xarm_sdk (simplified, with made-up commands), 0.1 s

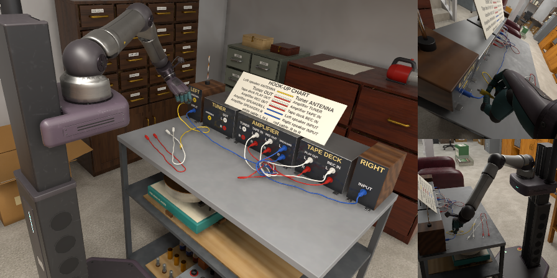R 640 234 99, 25 0 -97, 1 -100 0, 0, tips 19 35 106, 19 56 108, 6 45 63, -10 43 56, -22 42 51. Base. Camera -349 -902 697, 64 62 -46, 72 -69 6
arm.set_servo_cartesian([639.7, 234.3, 98.8, 179.8, -14.5, 0.5])
arm.set_gripper_position(0)
arm.move_thumb(18.7, 35.5, 105.6)
arm.move_index(18.8, 55.6, 108.2)
arm.move_middle(6.3, 45.0, 62.7)
arm.move_ring(-10.4, 43.4, 55.5)
arm.move_little(-22.0, 41.6, 50.9)
base.move(0.0, 0.0, 0.0)

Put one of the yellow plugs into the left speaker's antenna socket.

arm.set_servo_cartesian([645.6, 235.3, 96.0, 179.9, -14.9, 0.2])
arm.move_thumb(18.7, 47.5, 97.6)
arm.move_index(20.8, 44.6, 101.2)
arm.move_middle(6.3, 44.8, 63.3)
arm.move_ring(-10.6, 43.7, 55.3)
arm.move_little(-21.5, 41.6, 50.9)
